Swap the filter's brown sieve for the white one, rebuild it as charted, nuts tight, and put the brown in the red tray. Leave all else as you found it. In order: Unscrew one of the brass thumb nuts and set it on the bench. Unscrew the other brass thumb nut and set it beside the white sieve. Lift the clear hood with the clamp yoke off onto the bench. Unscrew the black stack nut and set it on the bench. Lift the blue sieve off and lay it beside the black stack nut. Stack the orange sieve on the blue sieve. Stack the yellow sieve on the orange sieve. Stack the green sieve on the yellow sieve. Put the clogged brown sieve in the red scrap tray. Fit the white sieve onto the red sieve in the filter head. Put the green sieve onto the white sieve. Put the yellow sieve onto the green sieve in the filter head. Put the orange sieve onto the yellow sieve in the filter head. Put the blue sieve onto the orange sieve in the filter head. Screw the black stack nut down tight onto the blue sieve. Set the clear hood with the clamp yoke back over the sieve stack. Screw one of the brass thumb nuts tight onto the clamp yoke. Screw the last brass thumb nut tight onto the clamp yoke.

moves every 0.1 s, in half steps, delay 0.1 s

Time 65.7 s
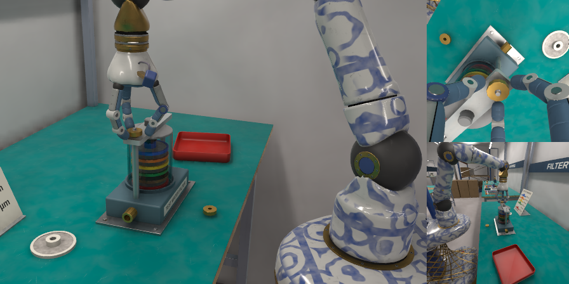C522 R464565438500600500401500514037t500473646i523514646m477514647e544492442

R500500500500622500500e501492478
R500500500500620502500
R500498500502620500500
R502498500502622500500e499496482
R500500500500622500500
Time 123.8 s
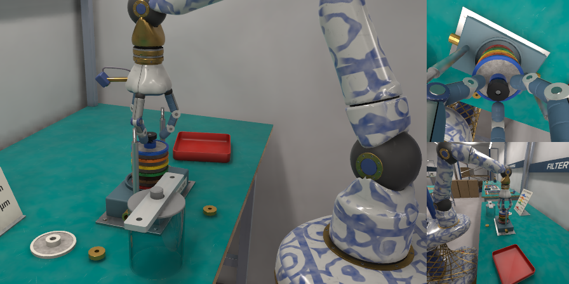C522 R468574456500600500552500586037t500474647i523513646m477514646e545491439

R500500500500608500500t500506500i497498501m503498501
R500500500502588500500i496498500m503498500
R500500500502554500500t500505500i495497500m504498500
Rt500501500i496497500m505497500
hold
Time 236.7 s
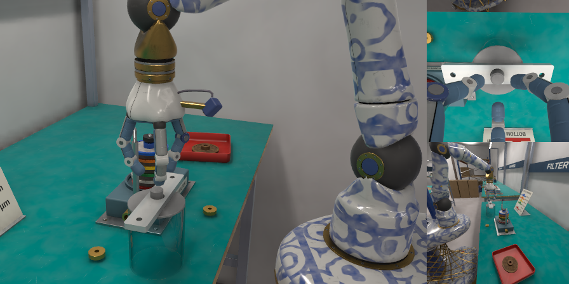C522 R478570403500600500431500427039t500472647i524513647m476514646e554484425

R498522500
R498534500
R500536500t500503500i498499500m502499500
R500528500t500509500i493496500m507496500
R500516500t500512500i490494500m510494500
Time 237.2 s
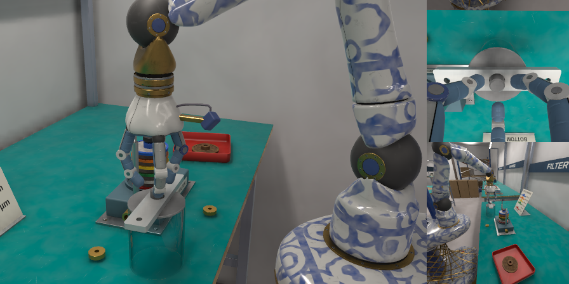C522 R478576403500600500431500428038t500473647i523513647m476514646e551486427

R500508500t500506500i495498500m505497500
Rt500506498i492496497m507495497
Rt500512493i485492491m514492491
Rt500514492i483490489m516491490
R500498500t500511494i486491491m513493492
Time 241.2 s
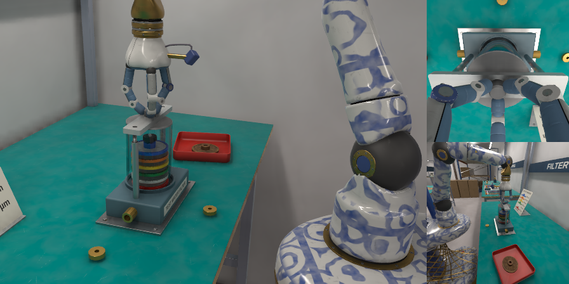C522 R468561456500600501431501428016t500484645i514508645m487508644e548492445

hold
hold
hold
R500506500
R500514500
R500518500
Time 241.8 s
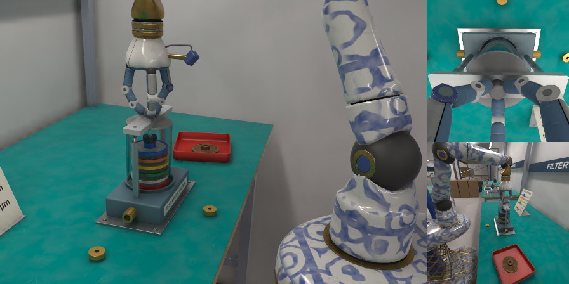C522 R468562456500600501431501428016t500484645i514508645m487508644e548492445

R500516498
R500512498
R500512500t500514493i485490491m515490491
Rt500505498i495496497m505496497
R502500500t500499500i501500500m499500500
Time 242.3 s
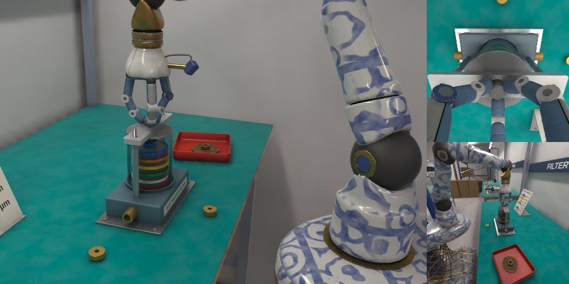C522 R468566456500600501431501428016t500484645i514508645m487508644e548492446

Rt500499500i501500500m499501500
Rt500498500i501501500m499501500
Rt500498500i502501500m499501500
Rt500493500i505503500m495503500
Rt500490501i508505501m492504501
R500494500t500489501i509505501
R500484500498500500500t500491501i508505502m495502502
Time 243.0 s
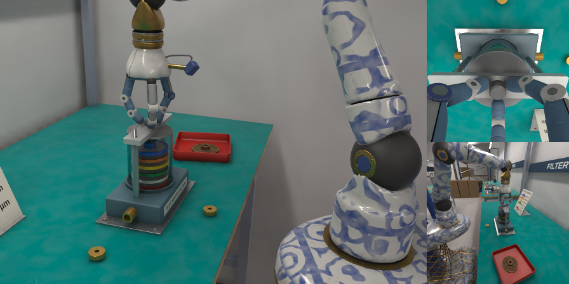C522 R468566456500600501431501428032t500475646i520512645m480512645e548492446

R500468500498498500500t500497500i504502501e504502504
R504456500498496500500t500502500i500500501m499501501
R532460492498478500500
R573476478500452500500
R602498469500436500500
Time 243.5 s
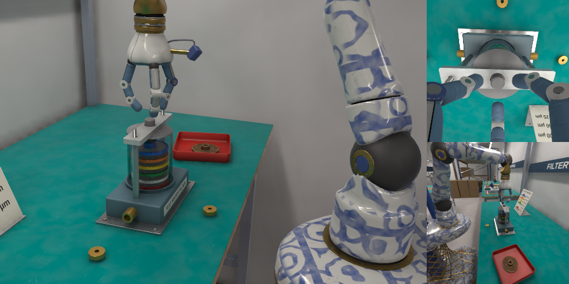C522 R470558456500600500436500423041t500471646i525515647m476514647e551491444

R610520466500432500500m499500500
R606540468498432498500
R588572473498430498500
R563598481500432498500
R536610494500454498500
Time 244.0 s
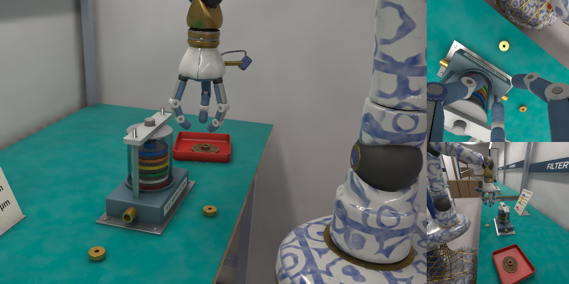C522 R498569447499600500498500400040t500472646i524514647m476514647e567482410

R514608499500478498500
R502608500
R498600498
R498578498500500502500
R500550498
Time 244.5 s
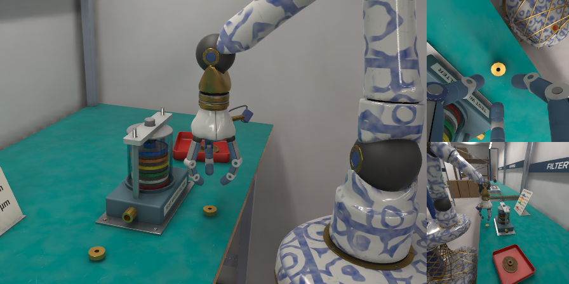C522 R501595447501600500514500401040t500472646i524514647m476514647e564484432

R500522498
hold
hold
hold
hold
R500512500
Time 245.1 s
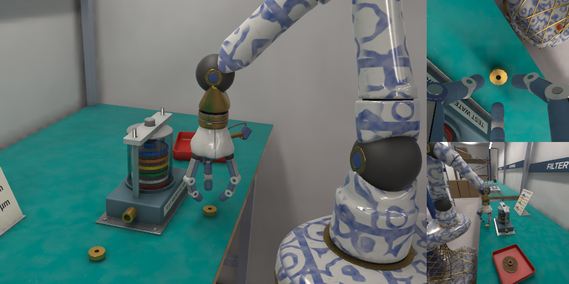C522 R501602446500600500514500401040t500472646i524514647m476514647e562486438

R502526498
R502540498
R500544498t500502500i497498500m503499500e476518537
R498534500t500504500i495497500m504498500
R500518502t500504500m504498500
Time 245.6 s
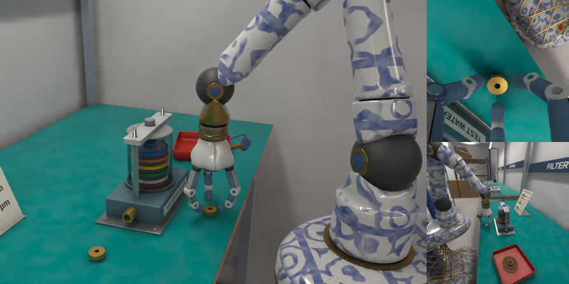C522 R501610446500600500514500401038t500473646i523513647m477513647e557489445

Rt500504500i495497500m504498500
Rt500504500i496498500m504498500
R500500500t500504500m504498500
Rt500501499i496498498m503498499
R500500500t500506497i490494495m509495496
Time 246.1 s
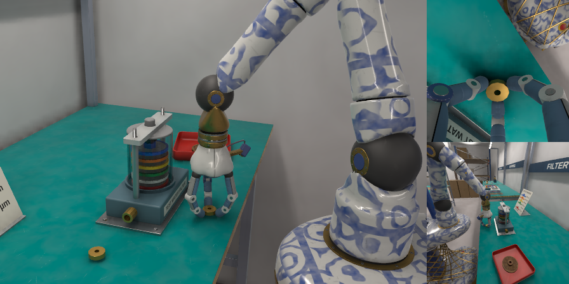C522 R501612446500600500514500401028t500478647i519511647m481511647e557490446

R500492500t500512495i483490491m515491492
R500480500t500514494i482489490m517490490
R500456500
R500432500
R500410502t500514494i483489490m517491491
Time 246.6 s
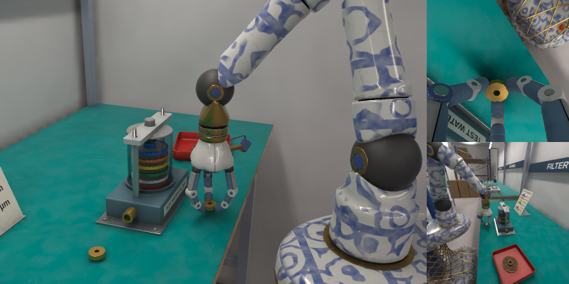C522 R501607446500600500514500401024t500478646i516510646m483509646e560488443

R500402502t500515493i482488489
R500396500
R496398502500496498500
R483398513500482498500
R468400530498468500500
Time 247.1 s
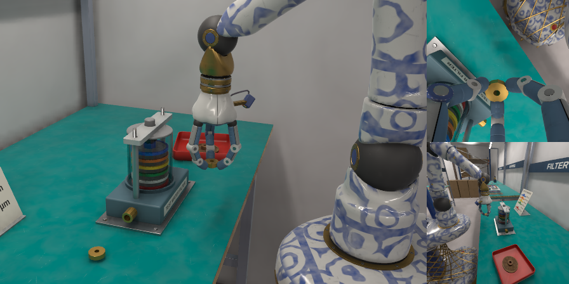C522 R501582446500600501515501401024t500479646i516510646m483509645e567481416

R445406555498454500500
R424418578498444500500
R411440593500442500500
R407460593500442500500
R420472578500448500500i483487489
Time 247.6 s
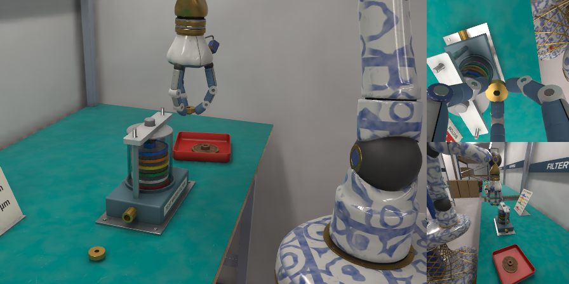C522 R486559462500600500554500416024t500479646i516510646m483509645e564486440

R439480561502456500500
R466486534502472500500
R485492513
R498496504502498502500
hold
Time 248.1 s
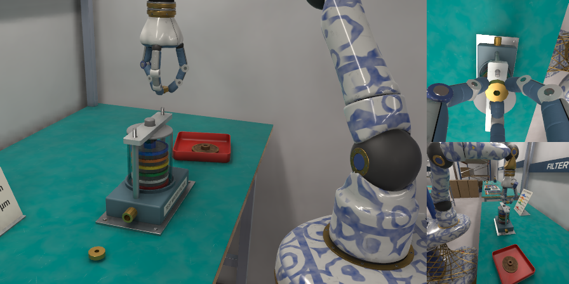C522 R473553475501600499577499437024t500479646i517509646m483509645e551497457

hold
hold
R500510498
R502524496
R502534498
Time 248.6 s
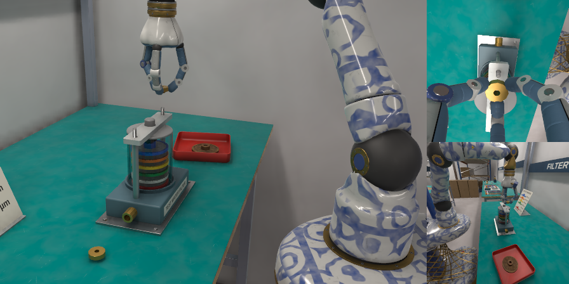C522 R473554474500600500578500437024t500479646i517509646m483509645e552496456

R502538500
R500534500e503508514
R500524500e501508512
R500512500t500513494i486490492m514492493
Rt500510496i489491494m511494495
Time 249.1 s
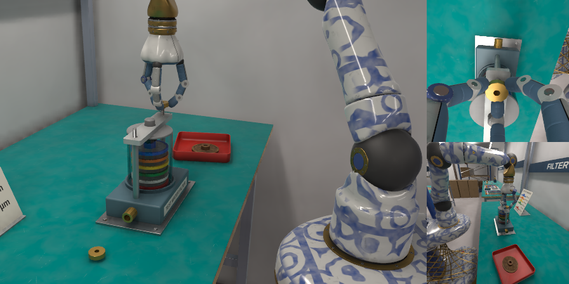C522 R473563474500600500578500437024t500479646i517509646m483509645e553498459

hold
hold
R500508500t500511495
R500516500500504500500
R500512500500530500500
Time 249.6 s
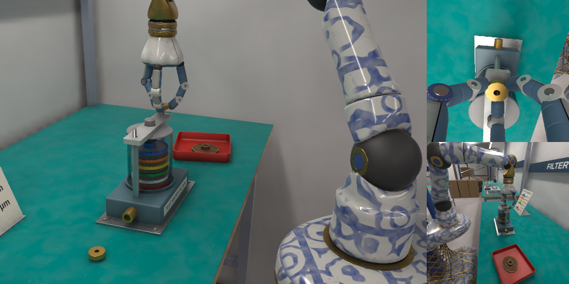C522 R473564474500600500578500437025t500478646i517509646m483510646e553498459

R498504498500562500500
R498502498500594500500t500512494i485491492m512491493
R500502500500614500500t500514494i482492491m512488493
R500502500500622500500t500516493i480491489m513487491
R500502500500624500500
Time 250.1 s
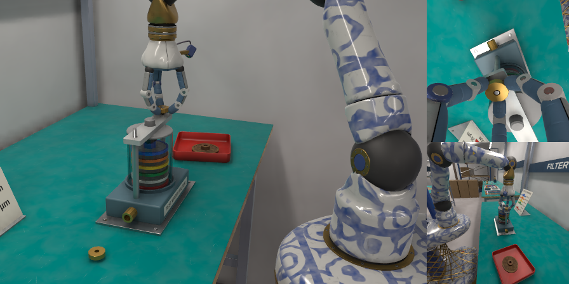C522 R473565474500600500526500403024t500478646i518508646m485511645e552495454

R500502500500624500500i482491490m513487491
R500502500500624500500e493492482
R500502500500622498500
R502502500500622498500
R502500500500624500500i483490491m515486491
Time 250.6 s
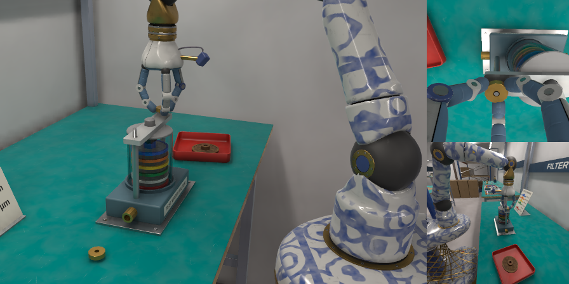C522 R473565474500600500424500435024t500479646i516509645m483511645e549493448

R502500500500624500500
R502502500500622500500
R502502500500622498500e495498488
R502500500500622498500m516485490
R504502500500622498500
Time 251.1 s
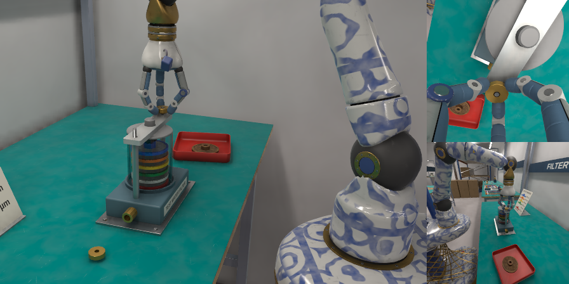C522 R472565474500600500413500550024t500480645i516510646m483511646e546491442

R504502498502624500500
R504500498502622500500
R504500498500622500500
R502502498500622500500
R502502498500624500500t500514493i482489490m515484490e494500492
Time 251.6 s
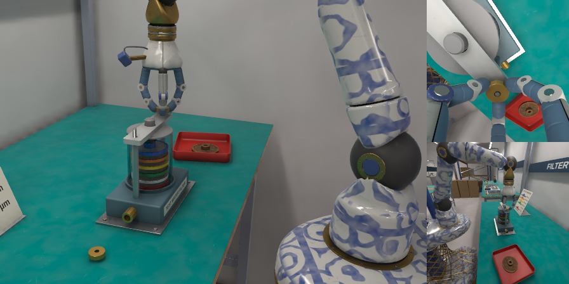C522 R473565475500600500496500600024t500480645i517510646m483511646e545491438

R502500496500622500500
R502500496500622500500
R500502496500620498500t500511495i486492493m512490493
R500502496500604498500t500504498i495497498m504496498
R500500496500576500500t500499500i500501500m499500500
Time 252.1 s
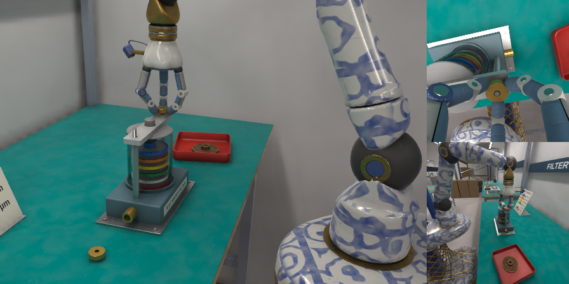C522 R473565475500600500588500547024t500479646i517509646m483510646e543491435

R500500496500516500500t500499500i501501500m498500500
R500500498500456500500t500499500i501501500m498500500
R500500500500412500500t500498500i501501500m498501500e507500514
R500500500498388500500t500497500i501501499m497502500
R500500500498378500500t500499500
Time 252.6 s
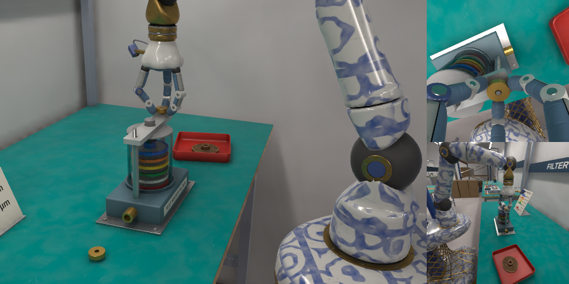C522 R473565474500600500587500549030t500477646i520511647m481511646e544490435

R500498500500376500500
R500498500500378500500
R500498500498378500500
R500500500498376500500
R500500500500376500500t500499500i502501500m499500500e509502519
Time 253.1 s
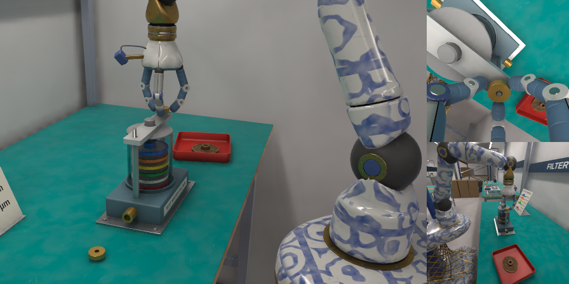C522 R473565474500600500483500599033t500476646i521512646m479513646e545491439

R500500500500378500500t500498501i503501501
R500500500498378500500m498500501
R500500500498378500500t500498501
R500500500498378500500
R500500500500378500500
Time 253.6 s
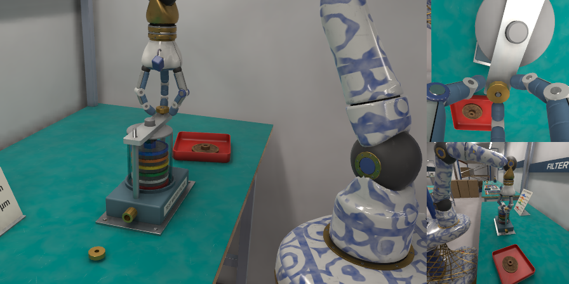C522 R473565474500600500407500538037t500474647i523513647m477513647e547491443

R500500500500378500500e509506523
R500500500500378500500
R500500500498378500500
R500500498498378500500
R500500500500376500500
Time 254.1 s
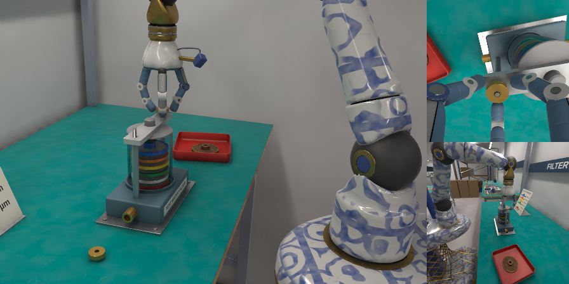C522 R473565474500600500433500426038t500473647i523513647m477513647e550493449

R500500500500376500500e509510526
R500500500500378500500
R500500500498378500500
R500500500498380500500t500503500i497499500m503499500
R500502500500396500500t500505500i495498500m505498500
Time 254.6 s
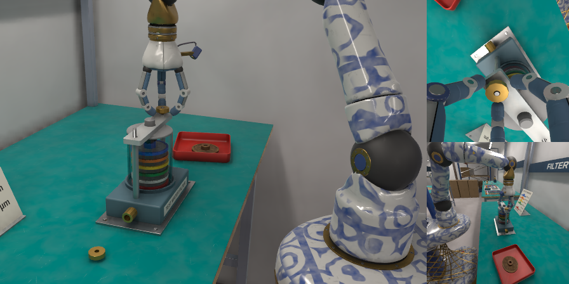C522 R473565474500600500528500404038t500473647i523513647m477513647e551495454

R500502500500418500500t500506500m505497500e507514524
R500500498500452500500t500505500i495497500m505497500
R500500500t500504498i496497498m504497498
R500500498500498500500t500509496i489493494m511494494
Rt500515492i482489489m517490489
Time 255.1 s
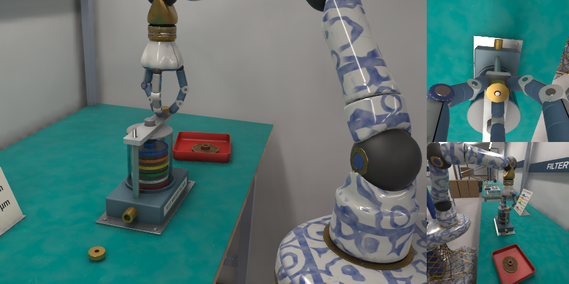C522 R473566474500600500578500437027t500478647i518511647m482510646e553498459

Rt500516492i481489489m517490490
R500498500t500515493
hold
R500496500
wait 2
R500496500500532500500
R500496500500566500500
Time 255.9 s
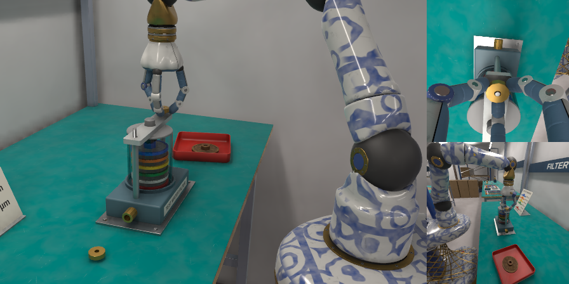C522 R473566474500600500573500431024t500479646i517511646m484510645e552498458

R500496500500594500500
R502496500502612500500
R502496500502620500500
R502496498500624500500i483488489m515490491
R502496500500624500500e493492480
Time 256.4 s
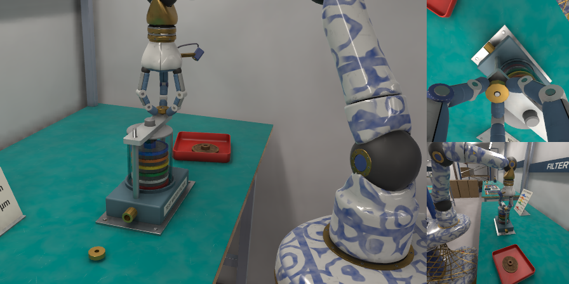C522 R473566474500600500493500400024t500479646i517511646m483509645e551494452

R502496500502622500500
R502496498502622500500
R502496498500622500500
R502496500500622500500i484489491m517491491
R502496500500622500500
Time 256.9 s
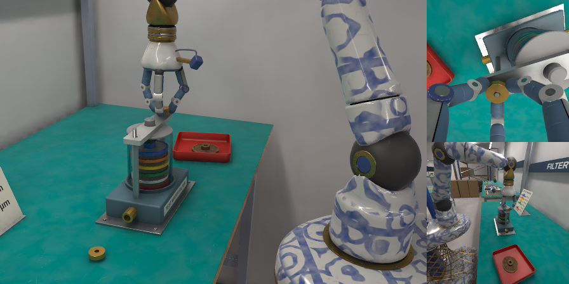C522 R473566474500600500403500474024t500479646i516510645m483509646e548492445

R502496498500622500500e495496488
R502496498500620500500
R502496498500622500500
R502496498500622500500
R502496498500622500500
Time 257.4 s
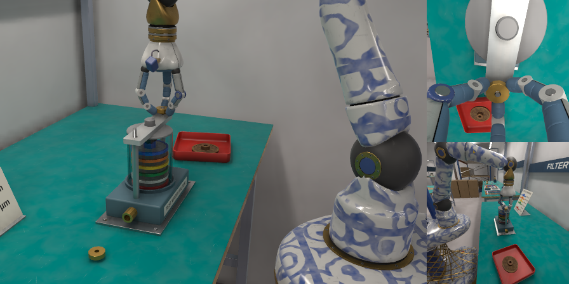C522 R473566475500600500434500576024t500480646i517511646m483510646e546491441

R502496498500624498500
R502496498500624498500i483488489m516489490
R500498498502622500500e497498490
R500496498502620500500
R502496498500622500500
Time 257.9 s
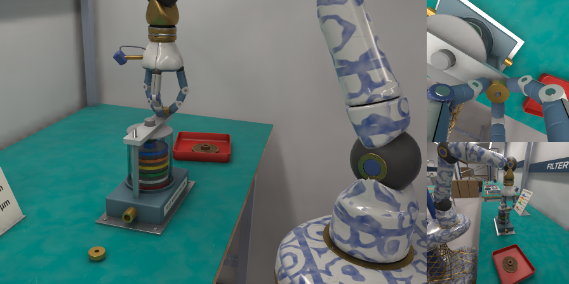C522 R473566475500600500529500596024t500480646i517510646m483510645e545491438

R500496498500622500500
R500496498502620500500t500510495i487491492m512492493
R500496498502604500500t500504498i495497498m504497498
R500496498500576500500t500499500i500501500m499500500
R500496500500516500500t500499500i501501500m499501500
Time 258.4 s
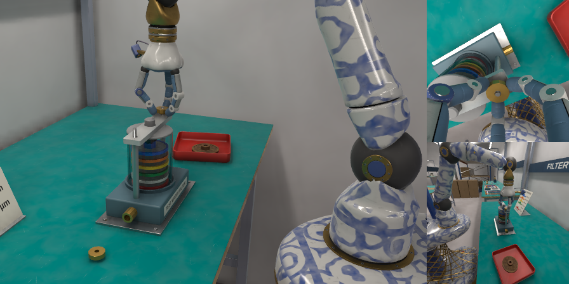C522 R473566474500600500598500520026t500478646i519511646m483510646e543490434

R500496500500456500500t500499500m498501500
R500498500500410500500t500498500i501500500m498501500
R500500500498388500500t500497500i502501500m497501500e509502517
R500500500498378500500i503501500
R502498500500378500500
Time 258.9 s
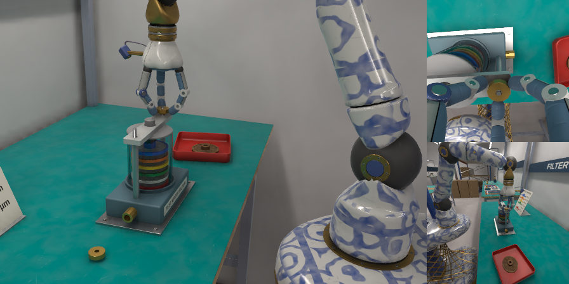C522 R473565474500600500566500575032t500476646i521512646m480512646e544490436

R500498500500378500500t500499500m498501500
R500498500500378500500t500499500
R500500500498376500500t500499500
R500500498498378500500t500499500i501501500e509502519
R500500500500380500500m499501500
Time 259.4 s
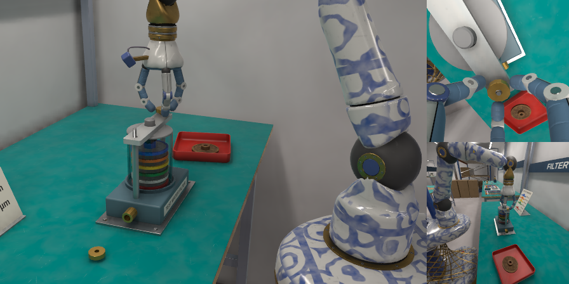C522 R473565474500600500461500592036t500474646i522513646m478513646e545491439

R500500502500378500500m499501500
R500500500498378500500m499501500
R500500500498378500500m500500501
R500498500500378500500e509506521
R500498500500378500500
